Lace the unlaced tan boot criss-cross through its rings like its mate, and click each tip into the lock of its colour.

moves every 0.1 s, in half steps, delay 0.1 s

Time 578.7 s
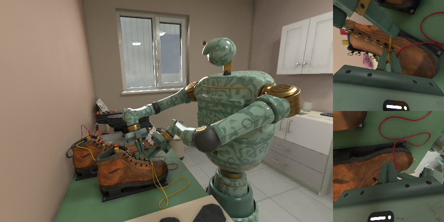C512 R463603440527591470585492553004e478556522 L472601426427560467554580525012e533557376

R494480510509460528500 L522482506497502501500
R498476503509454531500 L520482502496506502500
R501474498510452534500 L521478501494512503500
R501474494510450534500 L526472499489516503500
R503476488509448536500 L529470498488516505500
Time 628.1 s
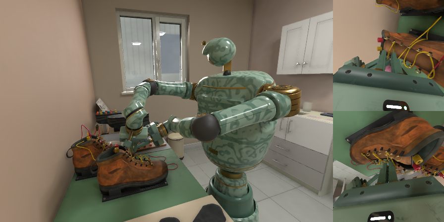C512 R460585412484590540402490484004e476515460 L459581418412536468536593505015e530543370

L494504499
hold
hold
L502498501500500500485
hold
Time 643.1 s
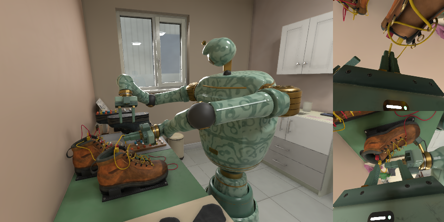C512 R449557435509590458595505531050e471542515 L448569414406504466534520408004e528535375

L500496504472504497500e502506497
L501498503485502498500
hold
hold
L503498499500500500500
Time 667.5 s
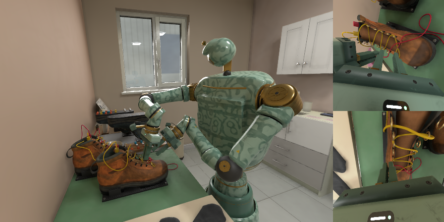C512 R473594411475596491455496589004e468537484 L482594422423557472552582525026e555587377

R493494524483558493500
R494496522485558482500
R497498521486556476500
R497502521489554472500
R498504520489552468500
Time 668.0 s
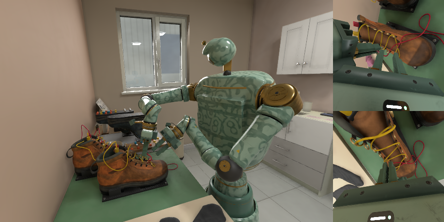C512 R471593418485598490511512599004e468541494 L482594422423557472552582525026e555586377

R499506518488550465500
R500506516488550465500
R503508515488550465500
R504508516488550465500
R504510516490550466500 L500500500
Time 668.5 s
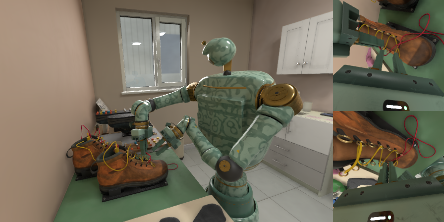C512 R470594422510598481558510581004e471550503 L482594422423557472552582525026e555586377

R506510517490550466500 L496498500
R506510517490548466500 L490498497
R505510515491544469500 L484498495
R505508512491536476500 L485498494
R505506508494524483500 L489498496
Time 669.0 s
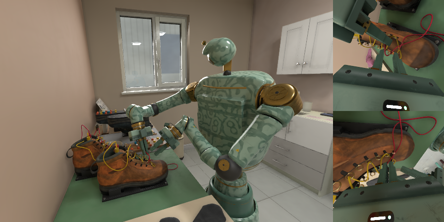C512 R471597426526590466586495551004e477559513 L479593421423557472552582525026e553585376

R504502505496514491500 L494498499
hold
hold
L501500498
hold
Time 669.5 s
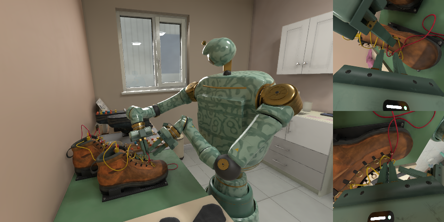C512 R472597427527589462589492545004e478561515 L478593421423557472552582525026e553585376

L495502497501500503489
L487504495504500505500
R500500500 L480508491504498505500
L477510488504498505500
L482508492504500505500
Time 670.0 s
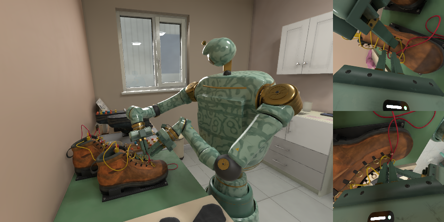C512 R472598427527589462589492545004e478561515 L475595420421555473549583527015e552583374

L492504498502500504500
hold
L502498501
L502498501500500500485
hold
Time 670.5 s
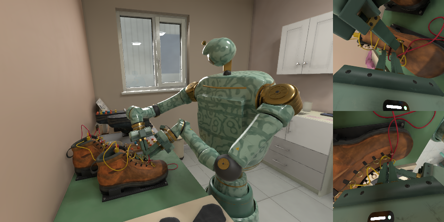C512 R472598427527589462589492545004e478561515 L473596419420554473547583528015e552583372

L500498500
hold
R502500501500500500510
hold
hold
hold
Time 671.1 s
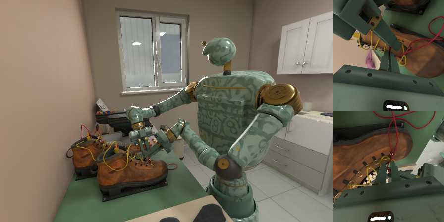C512 R472598427527589463589492545014e478561515 L473596419420554473547583528004e552583372

R500496504
R496490514501502498500
R491488527501504498500 L498502499500502500500
R486492540502508497500 L493506496498504499500
R479498536503510495500 L488510493497506498500
R470500519 L482514492497508498500
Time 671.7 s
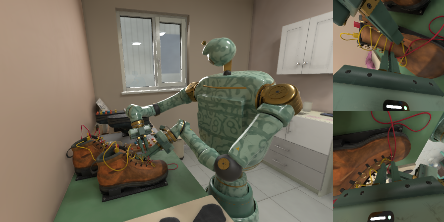C512 R470596432527589462590490542014e479559519 L472596418420554474548583527004e551582371

R466498503501504498514 L479516492497508498500
R471498494 L481516493
R478498494 L484512495498504499500
R483498497 L489508498
R489498498 L494506499e493492496
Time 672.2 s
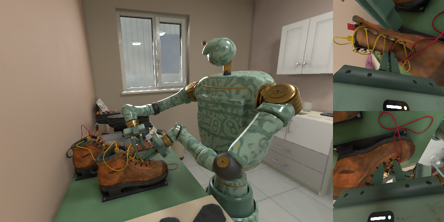C512 R462596434528588462591488539028e477557518 L467600416420555477551583522004e549579368

hold
hold
hold
R503506495501498503486 L498498508
R505514491 L493500517
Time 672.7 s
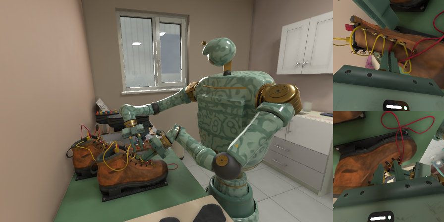C512 R461596434528588462591488539027e477557518 L467601416420555477551583522004e548578368

R506520490 L490500522
R505520491 L491500523
R505520491 L492500521
R505518491500498500500 L492502518
R503510495 L493502512
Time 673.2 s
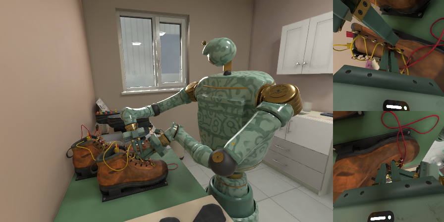C512 R462601431527589463591489540014e478560516 L464601421420555477551583522004e547577373

L497502505
hold
R500500500499500502486
hold
hold
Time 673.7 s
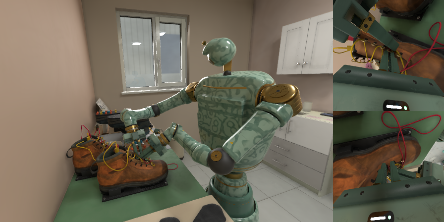C512 R462602430527589463591489541004e478560515 L464601423420555477551583522004e546577374

hold
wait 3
L500500500500500500510
L500500500500500500508
L500502500
L502508501501500498497
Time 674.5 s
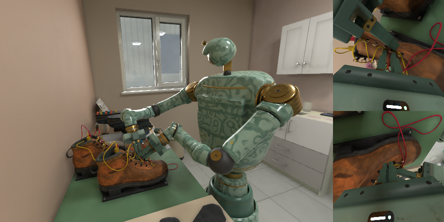C512 R462602431527589463591489541004e478560516 L464600423419554477550584522011e546577374

hold
L500504500501500498503
R496498507500498500500
R489498519501492505500
R480496530504486509500 L506502501
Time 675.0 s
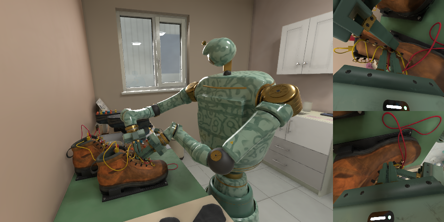C512 R462602431527589463590490542004e478560516 L464600423419555477550584522011e546577374

R476496537505482512500 L516496505
R478494533505476515500 L523488504
R486488524507470520500 L525482505
R493482512508462526500 L523484504497500501500
R497480505509456531500 L521486503495500501500e502502501
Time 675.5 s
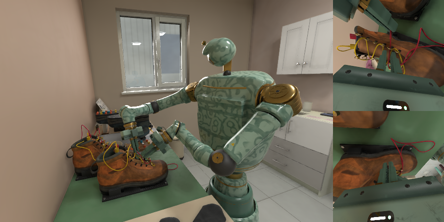C512 R457600439521594473580500560004e476555519 L468598424420555477551583522012e547579374

R500478500510452534500 L522482502490502501500
R503478495510450534500 L530478501484504500500
R505478487510448534500 L531478502481504500500
R507480483511450532500 L525480501486502501500
R508482479510450534500 L516488500490502501514
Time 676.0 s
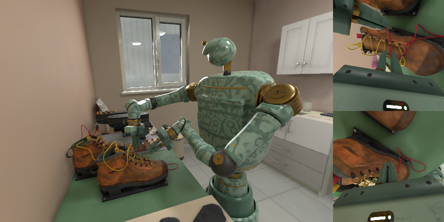C512 R457595437498599487539513591004e472545514 L475593424419551473551586510012e549581375

R507482476510450534500
R508482475511448532500 L502498501
R511484474512448530500
R511486474513446526500
R511490474514444520500
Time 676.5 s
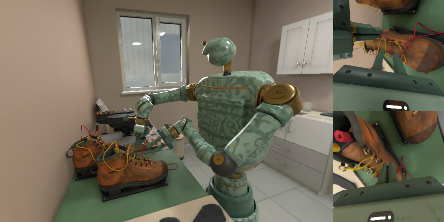C512 R459591431477597490494509599004e470540509 L476592425418551472551586507026e549581376

R510494476516444512500
R512496477520444505500
R510500478524444495500
R511504481527446490500
R510508483528448484500
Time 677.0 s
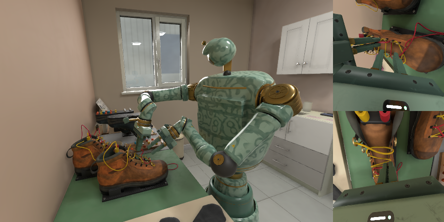C512 R462591424477597495441490580004e467533498 L476592425418551472551586508026e549581376

R512508484529448482500
R511508486530450481500
R513510487532450482500
R513510487530450481500
R514510488530450481500
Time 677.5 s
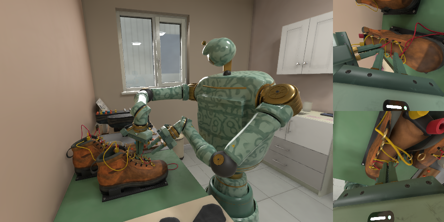C512 R465594420492599515410487541004e468528483 L476592425418551472551586508026e549581376

R513510489530450481500 L500498500
R513510489530450481500 L497498498
R513508489529452482500 L490498497
R513508489526456483500 L484498495
R511506493520464486500 L484498495
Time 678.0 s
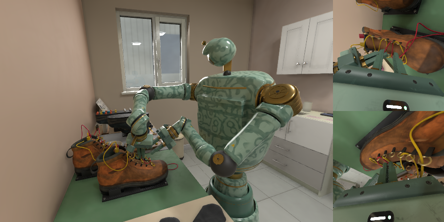C512 R468596417497593536400497500004e471524469 L474592424418551472551586508026e549580375

R509504496515476490500 L487498495
R505502499508486495500 L492496498
hold
hold
R501498498500500500500 L502500501
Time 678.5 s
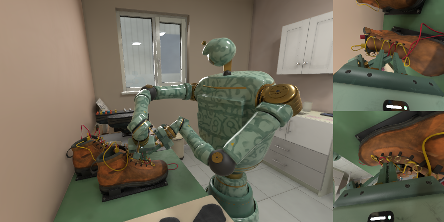C512 R470597417496590544401504484004e474523461 L472592423418551472551586508026e547579375

hold
hold
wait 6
L500500500500500500489
L495504497
L489508496498498499500
